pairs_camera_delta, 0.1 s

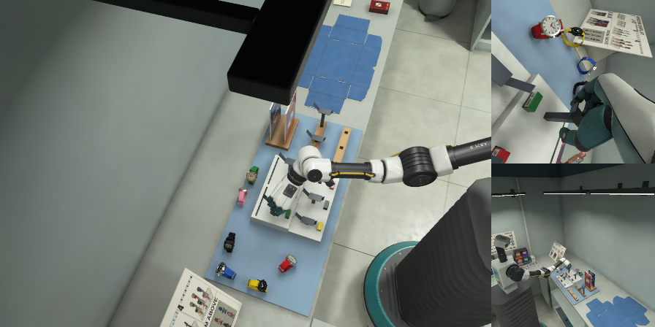R 103 143 1391, -37 32 87, -36 81 -45, 23, tips 15 20 124, 15 73 125, 7 43 70, -10 41 62, -22 40 56. Base. Camera 1397, -7 -49 -87

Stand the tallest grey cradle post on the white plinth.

position x=+0 y=-1 z=-2 grip=-1 thumb thumb_x=+0 thumb_y=+0 thumb_z=+0 index index_x=+0 index_y=+0 index_z=+0 middle middle_x=+0 middle_y=+0 middle_z=+4 ring ring_x=+0 ring_y=+0 ring_z=+2 little little_x=+1 little_y=-1 little_z=+2 | base forward=+0 left=+0 turn_left=+0.0
